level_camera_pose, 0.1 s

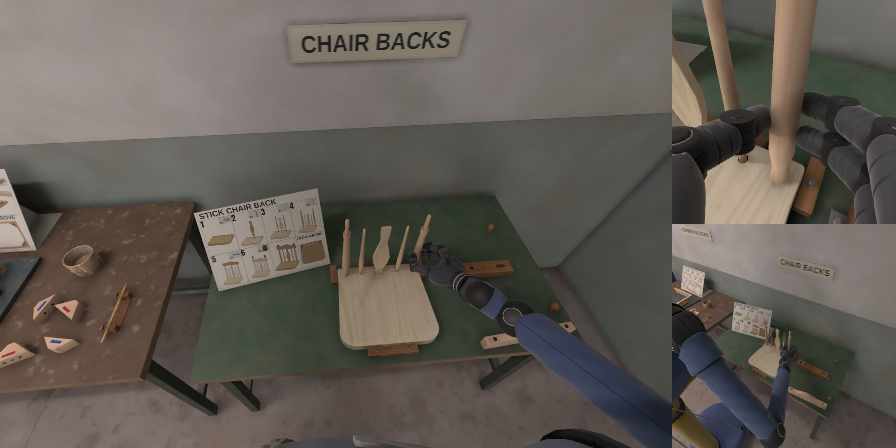R 277 849 607, -41 40 82, 89 -1 45, 19, tips 0 -21 176, 15 21 178, -15 21 177. Base. Camera 998, 0 75 66, 100 0 0
R569712402459540582589499545019t500500500i500500500m500500500 B500500500

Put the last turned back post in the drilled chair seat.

R569712402459540582589499545005
